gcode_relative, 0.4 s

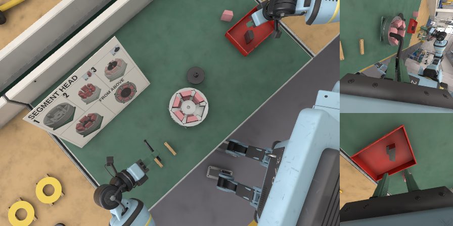R 274 -607 134, 16 -15 -98, 71 71 1, 38. L 500 21 212, -46 -74 -50, -30 -40 87, 7. Base. Camera 470 -53 1042, 3 -10 -99, -96 -30 0

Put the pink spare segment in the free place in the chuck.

T1 G91 G1 X47.4 Y-34.2 Z-3.0 A-3.1 B-4.3 C34.5 S38.4
T2 G91 G1 X0.0 Y0.0 Z0.0 A0.0 B0.0 C0.0 S0.0
